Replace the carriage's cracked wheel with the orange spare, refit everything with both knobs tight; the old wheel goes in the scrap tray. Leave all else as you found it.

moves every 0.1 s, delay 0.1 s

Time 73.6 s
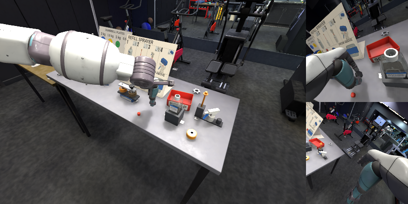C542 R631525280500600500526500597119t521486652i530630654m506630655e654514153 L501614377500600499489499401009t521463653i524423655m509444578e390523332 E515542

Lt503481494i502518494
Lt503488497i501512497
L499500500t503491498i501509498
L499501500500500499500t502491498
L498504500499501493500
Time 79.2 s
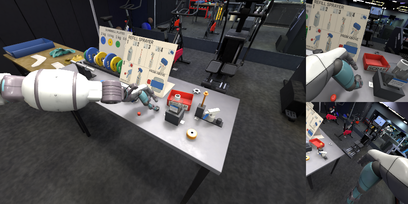C542 R631525280500600500526500597119t521486652i530630654m506630655e654514153 L501617378561579493488501401024t522473653i522411655m509446593e363542314 E515542

L504482500503503519500
L504482499503503519500
L504482499503503519500e522470516
L504482499503503519500e524469516
L504482500503503519500e526470515
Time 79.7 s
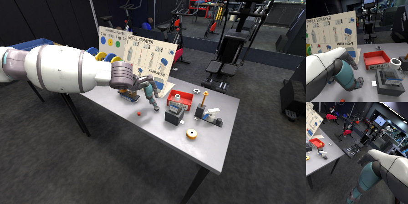C542 R631525280500600500526500597119t521486652i530630654m506630655e654514153 L502610378536593495483502401024t522473653i522411655m509446593e370531320 E515542

Re499498499 L504483499503503519500e527473515
L505482500503503518500e529472514
L504486499502503517500e530476513
L503489500502502511500e521482508
L502496500501501505500e510493504
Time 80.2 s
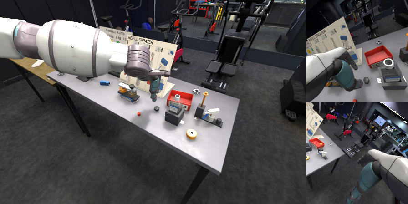C542 R631525280500600500526500597119t521486652i530630654m506630655e654514153 L502602378505600499477501403024t522473653i522411655m509446593e383517327 E515542

hold
L499501500
hold
hold
L499491502500502500500
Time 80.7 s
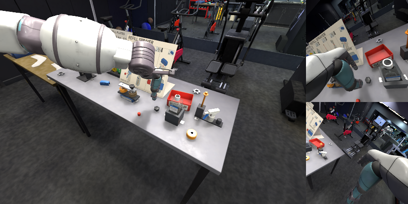C542 R631525280500600500526500597119t521486652i530630654m506630655e654514152 L502601378500600500476500403024t522473653i522411655m509446593e386516328 E515542

L495484504500504500500
L487483509500509500500
L480490513500514500500
L476495516499517500500e474502483
L475499516499518500500e475502483
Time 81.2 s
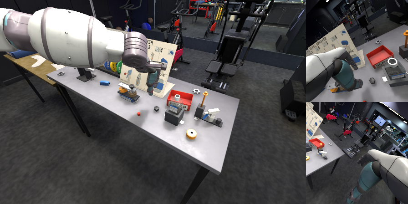C542 R631525280500600500526500597119t521486652i530630654m506630655e653514153 L496595382500600500462500408024t522473653i522411655m509446593e376515323 E515542

L475500517500518500500
L475499517500518499500
L475500516499518500500
L475499517500518500500
L475500517500518500500e489506492
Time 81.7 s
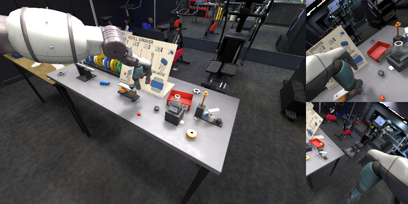C542 R631525280500600500526500597119t521486652i530630654m506630655e654514153 L484594390500600499434499425024t522473653i522411655m509446593e367519316 E515542

L475500517500518500500e490507493
L477500516500517500500e493510496
L479501515500516500500e495512498
Re501503502 L483500512500513500500e498508499
L488499508500509500500
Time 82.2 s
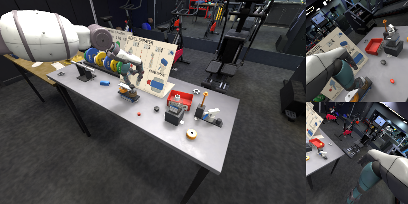C542 R631526281500600500526500597119t521486652i530630654m506630655e654514153 L472595399500600500415500447024t522473653i522411655m509446593e363524314 E515542

L494500503
L498498502500501500500
hold
hold
L500508499
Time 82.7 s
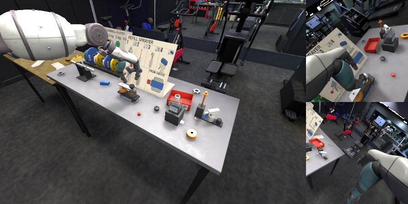C542 R631525280500600500526500597119t521486652i530630654m506630655e654514153 L469594400500600500412500452024t522473653i522411655m509446593e363524314 E515542

L500514499
L499520499
L500520500
L500518500
L500513500e501502502
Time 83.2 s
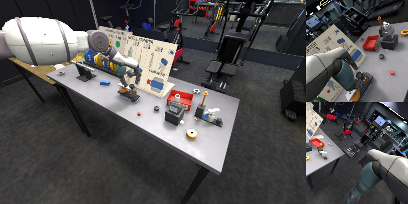C542 R631525280500600500526500597119t521486652i530630654m506630655e654514153 L469601400500600500412500452024t522473653i522411655m509446593e363526314 E515542

Le501500501
L500502500
hold
hold
Lt500499500i500503500
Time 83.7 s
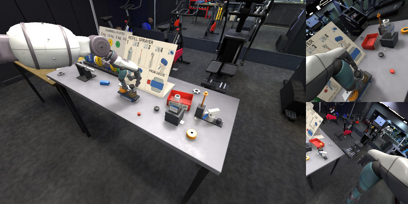C542 R631525280500600500526500597119t521486652i530630654m506630655e654514153 L469605400500600500412500452024t522473653i522411655m509446593e363528315 E515542

Lt500495500i501506500
Li501506500
Lt500496500i501506500
Lt500496500i501506500
Lt500496500i500503500
Lt500496500i500501499
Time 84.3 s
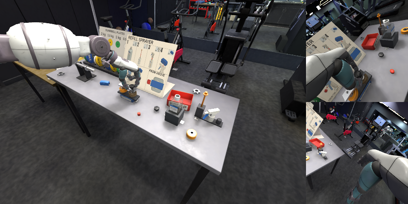C542 R631525280500600500526500597119t521486652i530630654m506630655e654514153 L469605400500600500412500452015t522467653i523418655m509446593e363527315 E515542

Lt500496500
Lt499500500i500503500
Lt500488496i502517496m500500498
Lt502475491i505530490m500501496
Lt504465487i507538484
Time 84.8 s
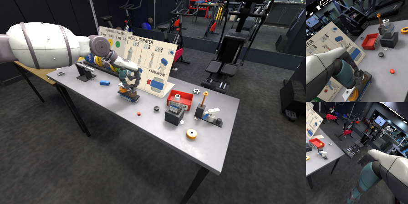C542 R631525280500600500526500597119t521486652i530630654m506630655e654514153 L469605400500600500412500452010t521463653i523420655m509446591e363527315 E515542

Lt504466487m500500496
Lm500500496
Lm500500496
Lm500500496
hold
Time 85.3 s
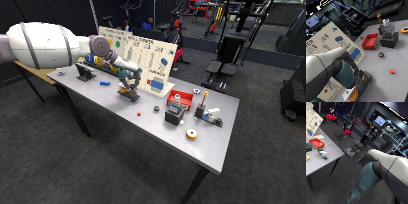C542 R631525280500600500526500597119t521486652i530630654m506630655e654514153 L469605400500600500412500452009t521462653i524421655m509446585e363527315 E515542

L499500500500498500500m500500496
L499500500500488500500
L499500500500477500500m500500497e498487496
L499500500500472500500t505466487m500499498e497491496
L499500500500471500500e498499498
